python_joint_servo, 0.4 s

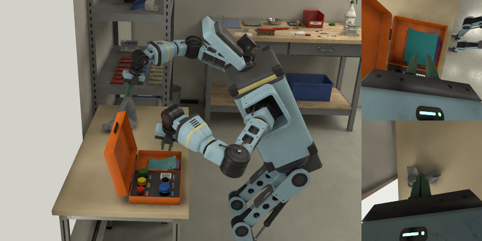R joints 139 25 -115 67 -79 70 -74, 695 -214 160, 33 -2 -94, -87 -40 -29, 2. L joints 84 68 -42 115 -82 87 -48, 464 295 123, 13 -42 -90, -99 0 -14, 20. Torso joints 392. Base. Camera 379 2057 1052, 1 -91 -41, -100 -3 3
right.servo_j([2.433, 0.437, -2.010, 1.162, -1.374, 1.214, -1.295])
right.gripper.move(0.002)
left.servo_j([1.466, 1.180, -0.734, 2.012, -1.426, 1.519, -0.838])
left.gripper.move(0.020)
torso.move(0.392)
base.move(0.000, 0.000, 0.000)

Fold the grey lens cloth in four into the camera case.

right.servo_j([2.509, 0.521, -1.913, 1.269, -1.272, 1.236, -1.115])
